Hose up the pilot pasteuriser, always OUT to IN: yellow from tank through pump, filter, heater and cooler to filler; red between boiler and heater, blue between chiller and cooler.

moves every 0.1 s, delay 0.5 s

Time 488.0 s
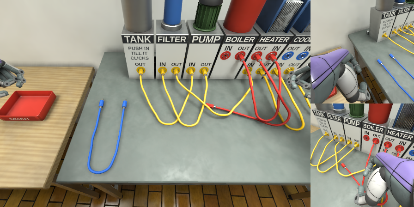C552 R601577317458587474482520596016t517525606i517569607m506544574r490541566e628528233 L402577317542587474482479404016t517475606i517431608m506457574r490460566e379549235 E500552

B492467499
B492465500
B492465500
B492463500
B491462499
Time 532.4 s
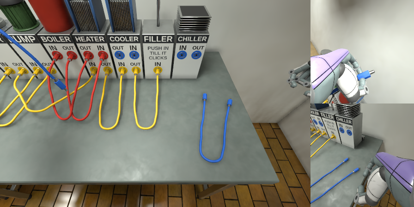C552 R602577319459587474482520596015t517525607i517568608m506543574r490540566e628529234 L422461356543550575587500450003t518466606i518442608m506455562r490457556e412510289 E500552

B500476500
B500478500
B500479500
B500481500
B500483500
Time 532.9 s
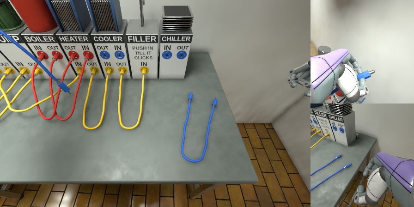C552 R602577318459587474482520596015t517525607i517568608m506543574r490540566e627529234 L422461356543550575587500450003t518466606i518442608m506455562r490457556e412510288 E500552

B500484500
B500486500
B500488500
B500490500
B500492500
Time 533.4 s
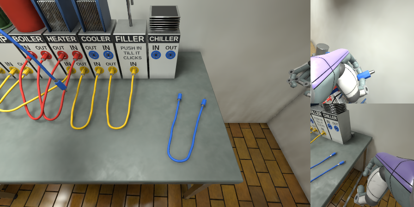C552 R602577319459587474482520596015t517525607i517568608m506543574r490540566e627529234 L422461356543550575587500450003t518466606i518442608m506455562r490457556e412510289 E500552

B500494500
B500495500
hold
hold
hold
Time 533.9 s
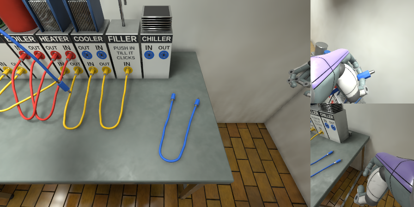C552 R602577319459587474482520596015t517525607i517568608m506543574r490540566e627529234 L422461356543550575587500450003t518466606i518442608m506455562r490457556e412510289 E500552

hold
L501500500
L508501498500502500500
L516503496500504500500
L525506494501506499500
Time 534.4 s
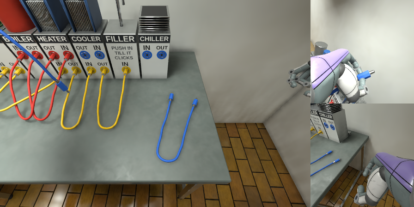C552 R602577319459587474482520596015t517525607i517568608m506543574r490540566e628529234 L422461356543550575587500450003t518466606i518442608m506455562r490457556e412510289 E500552

L534507492501508499500
L546509489501511499500e505510505
L555511487502514499500e496506499
L559513486502515499500e489503494
L558514486501515498500e493502496
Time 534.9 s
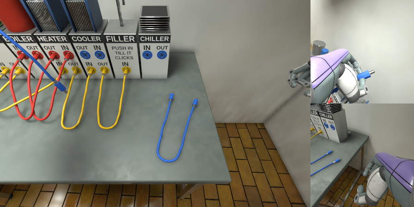C552 R602577319459587474482520596015t517525607i517568608m506543574r490540566e628529234 L428463355547549573584500446003t518466606i518442608m506455562r490457556e414512290 E500552

L558519486500515498500e505506504
L557524487499515499500e512514509
L550533489498513502500
L540541491497510504500
L524553494495506506500t505476486i506525480
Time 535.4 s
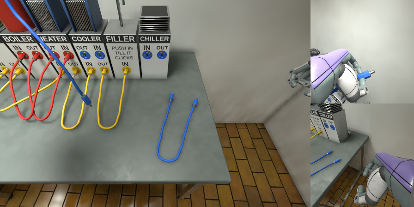C552 R602577319459587474482520596015t517525607i517568608m506543574r490540566e628529234 L458469348564545562569501428003t518466606i518442608m506455562r490457556e413515290 E500552

L507558498494500508500t504480490i505522484r500500499e489527495
L500562499494495509500t504478488i506523482e481519489
L499562499494492509500t504475485i507525480e485517490
L498563498493489508500t504474484i507525479e488512491
L495562499493486508500r500500501e488503492
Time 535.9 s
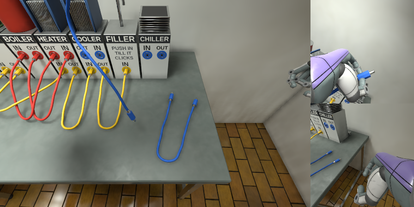C552 R602577319459587474482520596015t517525607i517568608m506543574r490540566e627529234 L481489342573551546554500416003t519466606i518442608m506455562r490457556e417527294 E500552

L485557501492483509500e484489491
L473552503490481509500e485483491
L460544504488480509500e485481489
L452538506487479509500e485480488
L450535509487480508500e488490490
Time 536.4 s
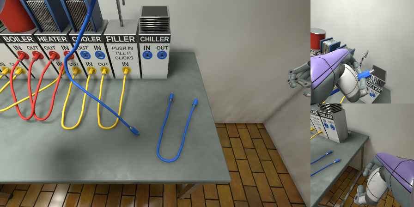C552 R602577319459587474482520596015t517525607i517568608m506543574r490540566e627529234 L480524341556566550567500426003t520466606i518442608m506455562r490457555e409535289 E500552

L452538511487480506500e493503494
L457541513489482505500e497512497
L461544516491483504500e499515499
L465549518491484502500e503517502
L468551520492485502500e506518504
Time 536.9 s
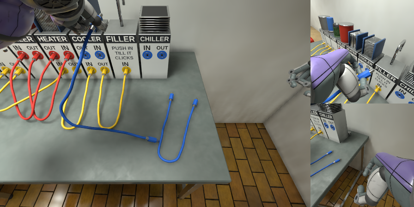C552 R602577319459587474482520596015t517525607i517568608m506543574r490540566e628529234 L458548344525583550590500455003t521466606i518442608m506455562r490457556e401527283 E500552

L471549523494487501500e510517507
L473549528494488501500e515517510
L481539532496492501500e520514513
L489529535498497500500e523510515
L496518532499500500500t501474484e522506513
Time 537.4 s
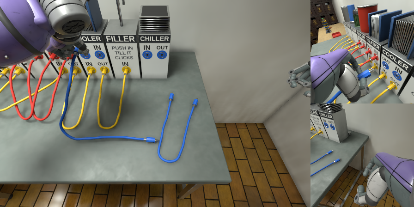C552 R602576318459587474482520596015t517525607i517568608m506543574r490540566e628529234 L436573352506592539599500486003t521466606i518442608m506455562r490457556e401535282 E500552

L500510525500502500500e518503511
L502504515
L501501506
Lt502476486i506524481
Lt502480489i505521484m500499499r500499499
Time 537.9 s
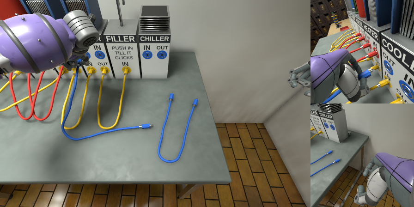C552 R602577318459587474482520596015t517525607i517568608m506543574r490540566e628529234 L426593368501595532600500498003t520466606i518442608m506455562r490457556e411541289 E500552

Lt501484493i504518488m500499498r500499498
Lt500488495i503514491
L500500502498501500500m500501500
L499500505494503500500r500500501
L499500506493503500500
L500500506
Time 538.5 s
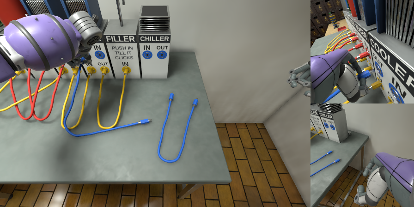C552 R602576318459587474482520596015t517525607i517568608m506543574r490540566e628529234 L426594372501595532600500497003t519467606i518442608m506455562r490456555e414542291 E500552

L499500506
L500499506
L500499504501501501500
Lt502483491i503516489m500500501r500501500
Lt503481489i504519487
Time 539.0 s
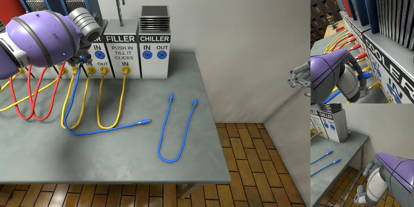C552 R602577318459587474482520596015t517525607i517568608m506543574r490540566e627529234 L426594374502597525600500493004t519468607i519442608m506455561r490456555e417541293 E500552

Lt504478488i505521485
Lt504476486i505522483
Lt504474484i506524481
Lt504473482i506525480
L500500501
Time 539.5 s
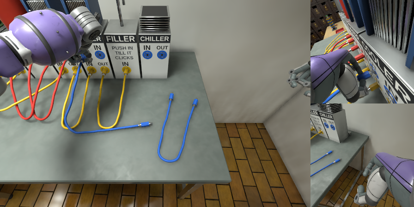C552 R602576319459587474482520596015t517525607i517568608m506543574r490540566e628529234 L426594376501597526600500493004t517467607i519442608m506455562r490457555e418541293 E500552

L501500499499499500500t505473483
L501500497
L500500495t504474483
L499500495t503478487i505522484
Lt502482490i504519488m500499498r500499499
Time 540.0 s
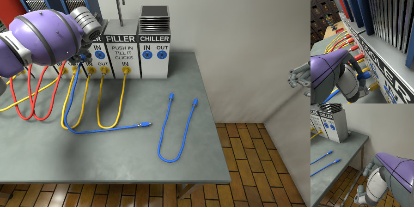C552 R602576319459587474482520596015t517525607i517568608m506543574r490540566e628529234 L426594376501597526600500493003t517467606i518442608m506455562r490457555e418541293 E500552

Lt502486493i503515491
Lt502487494i503514492m500499500
Lm500500501
hold
hold
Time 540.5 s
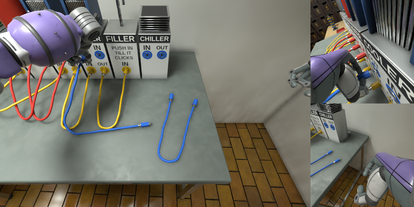C552 R602576318459587474482520596015t517525607i517568608m506543574r490540566e628529234 L426594374501597525600500494003t518467606i518442608m506455562r490457555e417541292 E500552

L500500500501500499500t501486493r500501501
L500500501502500499500
L499500502
L499500504
L500500505
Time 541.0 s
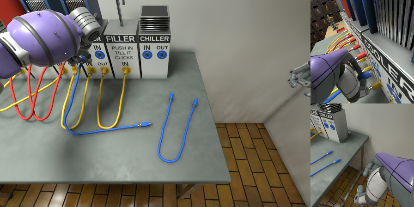C552 R602576318459587474482520596015t517525607i517568608m506543574r490540566e628529234 L426594374501597525600500494004t519468607i518442608m506454562r490456555e417541292 E500552

L500499506
L500499504t501485492m500501501
L501499503501500500500t503482491i504517489
L500500503t503480489i504520487
L500500503t504477486i505522484
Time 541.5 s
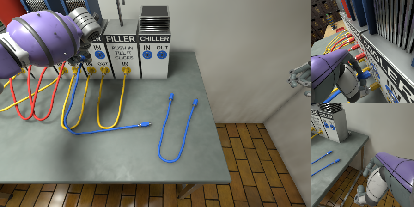C552 R602576318459587474482520596015t517525607i517568608m506543574r490540566e628529234 L426594375502596527600500494004t519467607i518442608m506454562r490457555e418541293 E500552

Lt504475484i506523482
Lt505473482i506525480
L501500501
L501500499
L500500497t504474483
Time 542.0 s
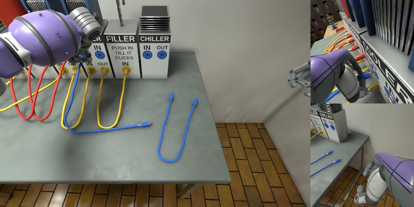C552 R602576319459587474482520596015t517525607i517568608m506543574r490540566e628529234 L425594376502596528600500494003t517467606i519442608m506455563r490457555e418541293 E500552

L500500495
L500500495t503477486i506523484
Lt502481489i504520487m500499498r500499499
L500500500t502485492i504516490
Lt501487494i503514492m500499499
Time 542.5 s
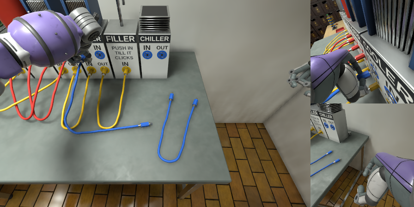C552 R602577318459587474482520596015t517525607i517568608m506543574r490540566e628529234 L425594375502596528600500494003t519466606i518442608m506455563r490457555e417542292 E500552

Lm500500501
hold
hold
L501498500498500500500
L502497501497499500500r500501501
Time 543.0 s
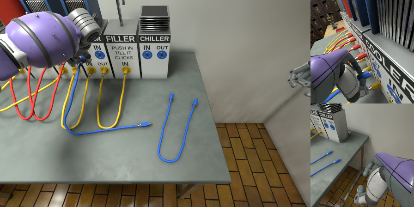C552 R602577318459587474482520596015t517525607i517568608m506543574r490540566e628529234 L426594374502596528600500494004t519467607i518442608m506454561r490456555e416542292 E500552

L501498503
L501499504
L500500505501501500500
L500500506
L499500503501501500500
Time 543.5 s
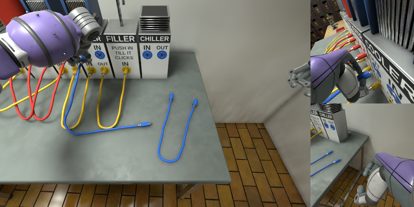C552 R602576318459587474482520596015t517525607i517568608m506543574r490540566e628529234 L426593374502597526600500495004t518467607i518442608m506454562r490456555e417541292 E500552

hold
Lt502483491i503516490
Lt503481489i504518488
L501500502t503477486i505522485
L502500505503502500500t504475484i505524482
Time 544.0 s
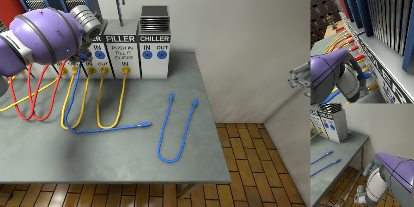C552 R602576318459587474482520596015t517525607i517568608m506543574r490540566e628529234 L426593376502596526600500494004t518467607i518442608m506454562r490457555e419541293 E500552

L503500507506504500500t504473482i506525480
L505499509505504500500
L507498512503502500500
L509498513t504474483
L510497513
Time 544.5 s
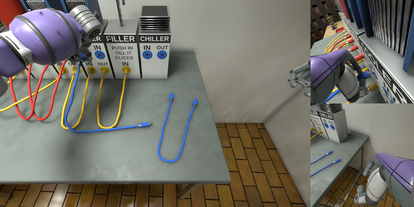C552 R602576319459587474482520596015t517525607i517568608m506543574r490540566e628529234 L426593376502596528600500493003t518466606i518442608m506454562r490457555e418541293 E500552

L510497516501502500500
L510497517e515494508
L509498514
hold
hold
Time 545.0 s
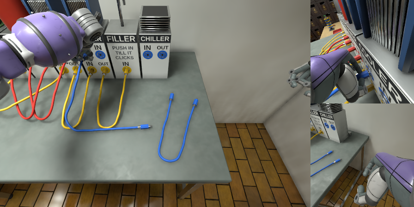C552 R602576319459587474482520596015t517525607i517568608m506543574r490540566e628529235 L427593380502595532600501491002t516464605i518440608m506454562r490457555e420542294 E500552

hold
L503498505
L498499499
L497499497
L497499496
hold
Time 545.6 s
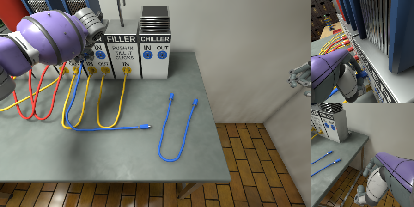C552 R602576319459587474482520596015t517525607i517568608m506543574r490540566e628529235 L427594381502594533600501492002t514463604i518438609m506454562r490457555e422542295 E500552

hold
L499500499t503481489i505523486
L500500501t501493497i502509497
Lt500501500i500499500
L500500500
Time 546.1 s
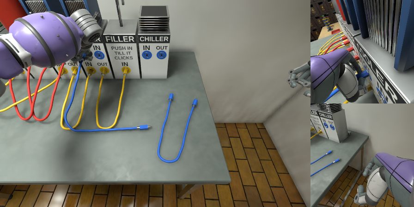C552 R602577319459587474482520596015t517525607i517568608m506543574r490540566e627529234 L426594379503594533599501489002t517464605i518439609m506454562r490457555e417542292 E500552

Lt500501500i499498499
L499499499t500502501
L499494496t500506501i499495499m500501502r500501502
L500488493t500510501i499494499m500502506r500501505
L503479486499500500500t500508501m500502507r500503506
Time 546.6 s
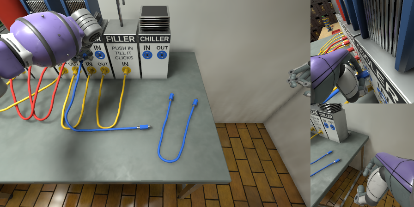C552 R602577319459587474482520596015t517525607i517568608m506543574r490540566e627529234 L427594379503594533599501489005t517466606i518437609m506454562r490457555e418542293 E500552

L507472479497501500500t500503500m500501507r500502506
L513468469496507499500i500500499m500500506r500501505e477484488
L518471461494515498500r500500504e471484483
L520480461495524497500i500501500m500500503e469490478
L520491466496529495500e469495474
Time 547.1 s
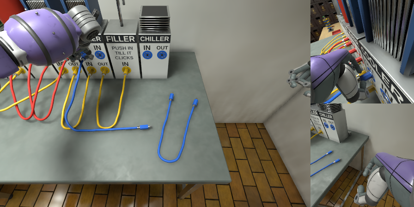C552 R602577319459587474482520596015t517525607i517568608m506543574r490540566e628529234 L427589376503595533599501489017t517475607i517431608m506457567r490459560e415540291 E500552

L520497470497532493500
L520502474498532492500
L520505475499531491500
L520507475499532490500
L521510475500531490500
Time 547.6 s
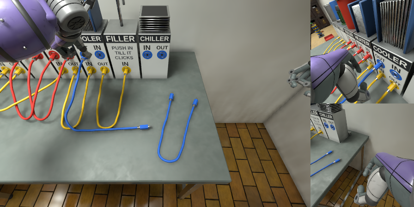C552 R602577319459587474482520596015t517525607i517568608m506543574r490540566e627529234 L436577358515596523591495459016t517475607i517432608m506457574r490460566e400534281 E500552

L522512475501531489500
L525516474502531488500e486504476
L527520473503530488500e490504481
L531527470504526491500
L536533467507520493500
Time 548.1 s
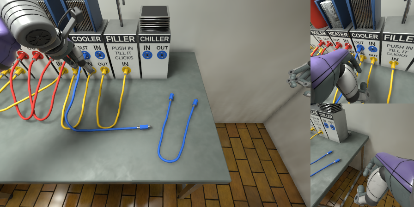C552 R602577319459587474482520596015t517525607i517568608m506543574r490540566e628529234 L448579343539592506553483417016t517475607i517432608m506457574r490460566e388536267 E500552

L538540466509511496500
L536542468509504498500
L533543473509501499500
L526539482508500499500
L518534489505500500500
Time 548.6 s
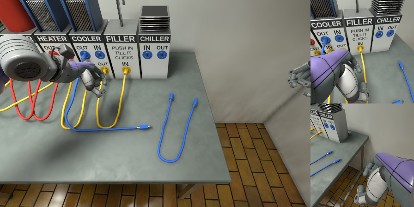C552 R602577318459587474482520596015t517525607i517568608m506543574r490540566e628529234 L465592327552585489503485401016t517475607i517432608m506457574r490460566e384540258 E500552

L511526495
L505514499
hold
L500500500
hold
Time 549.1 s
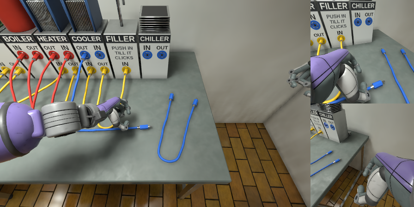C552 R602577319459587474482520596015t517525607i517568608m506543574r490540566e627529234 L480613315553585499499499400016t517475607i517432608m506457574r490460566e388557257 E500552

L502502500
L513510501500499500500e510510508
L523518502e518520512
L520518502e516518509
L509514500
L503509500
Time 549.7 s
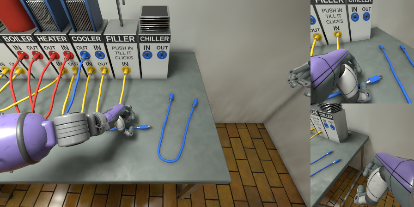C552 R602577319459587474482520596015t517525607i517568608m506543574r490540566e628529234 L482617315553585499499500400016t517475607i517432608m506457574r490460566e390560258 E500552

L501507500
hold
hold
hold
Lt500497500i500503500
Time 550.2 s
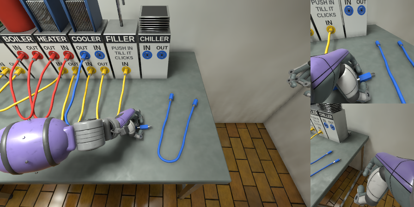C552 R602577319459587474482520596015t517525607i517568608m506543574r490540566e628529234 L489625315553585500500500400016t517475607i517432608m506457574r490460566e396567261 E500552

Lt500495500i500505500
hold
Lt500497500i501505500
Lt500499500i501505500
Lt500503500i501505500
Li500505500
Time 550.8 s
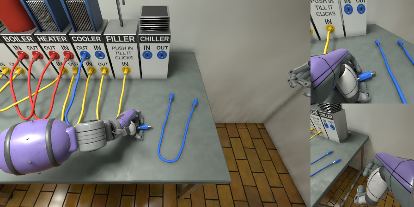C552 R602577319459587474482520596015t517525607i517568608m506543574r490540566e628529234 L489625316553585500500500400014t517474607i517433608m506457574r490460565e397567261 E500552

Li500505500
Lt501495498i501504498
Lt502483493i503513491m500500498r500499499
Lt503474487i505521484m500500497r500500497
Lt503472484i506524482m500500497r500500497
